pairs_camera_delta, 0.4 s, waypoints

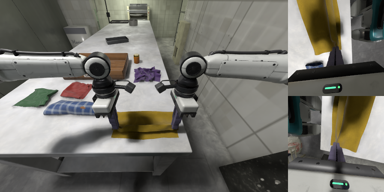R 132 126 413, 0 82 58, 0 -58 82, 2. L -122 127 413, 1 81 58, 1 58 -81, 2. Base. Head 0 45. Camera 428, 0 -71 -71

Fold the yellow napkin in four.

R: position x=+0 y=+17 z=+3 rotation rx=-0.3 ry=+0.0 rz=+0.0 grip=+3 | L: position x=+0 y=+16 z=+3 rotation rx=-2.3 ry=+0.0 rz=+0.0 grip=+3 | head pan=-0.1 tilt=+0.0
